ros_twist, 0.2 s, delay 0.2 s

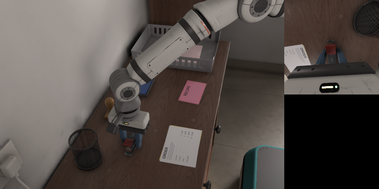R 649 417 21, 0 1 -100, 100 -1 0, 35. Camera 388 949 698, 29 -71 -64, -95 -31 -7

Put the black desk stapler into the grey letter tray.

twist: {linear: {x: -0.001, y: -0.009, z: -0.008}, angular: {x: 0.00, y: 0.00, z: 0.00}}
gripper: {position: 0.035}
